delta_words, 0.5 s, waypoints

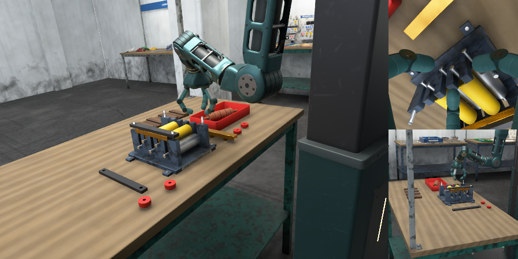R -4 288 907, 0 100 0, -34 0 -94, 51, tips 0 -33 138, 29 17 138, -29 17 138. Base. Camera 411, -3 36 93, 100 9 0

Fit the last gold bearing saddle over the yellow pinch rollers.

R right 52 down 80 away 34 cw 20 close 1t500499500i500500500m500500500
